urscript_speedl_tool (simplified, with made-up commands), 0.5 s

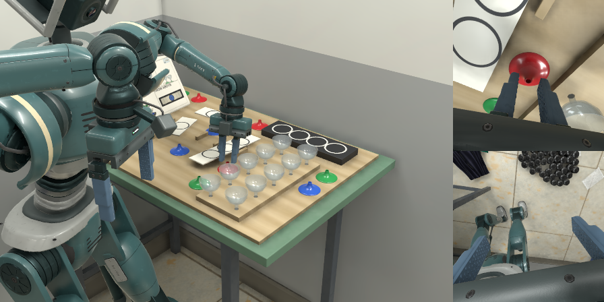R -156 450 708, 0 100 0, -36 0 -93, 110. L -6 758 1362, -9 98 -19, 91 0 -41, 26. Base. Camera 807, -1 48 88, 100 1 0

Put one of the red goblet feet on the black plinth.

right: speedl(in_tool([0.000, 0.000, 0.000, 0.00, 0.00, 0.00]), a=5)
right: rq_move(0)
left: speedl(in_tool([0.002, 0.000, 0.009, 0.00, 0.00, 0.00]), a=5)
left: rq_move(240)
set_base([0.000, 0.000, 0.000])
